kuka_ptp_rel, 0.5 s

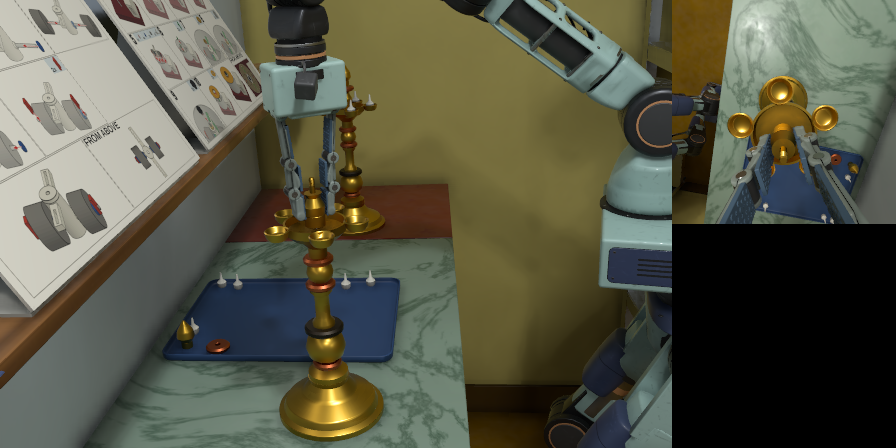R joints -5 49 70 70 -46 89 -63, 464 370 328, 1 0 -100, 76 65 0, 28. Torso joints 365. Base. Camera 110 1185 630, 34 -87 -36, -94 -34 -7

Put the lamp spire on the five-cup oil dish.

PTP_REL {A1 -3.38, A2 -5.06, A3 -10.46, A4 -0.01, A5 8.15, A6 -3.74, A7 53.11}
GRIP(1.5)
